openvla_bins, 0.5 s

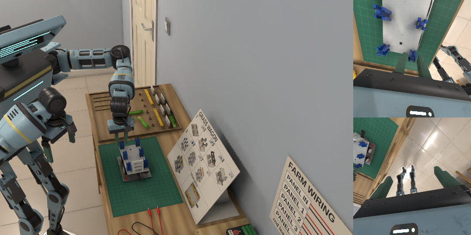R -412 113 1321, -4 81 59, -42 52 -74, 110. L -255 112 1716, -4 81 59, -95 15 -27, 28. Base. Camera 1220, 5 -81 -59

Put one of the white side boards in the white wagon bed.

128 128 128 128 128 128 255 156 74 132 128 128 128 65 128 128 128
